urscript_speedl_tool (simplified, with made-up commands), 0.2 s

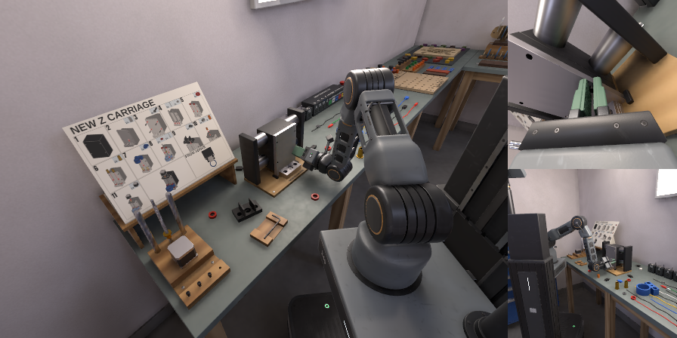R 133 555 826, -71 0 71, 49 73 49, 8. Base. Camera 637, -5 61 79, 100 8 0

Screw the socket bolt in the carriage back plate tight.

speedl(in_tool([-0.003, -0.002, -0.003, 0.00, 0.00, 2.07]), a=5)
rq_move(255)
set_base([0.000, 0.000, 0.00])
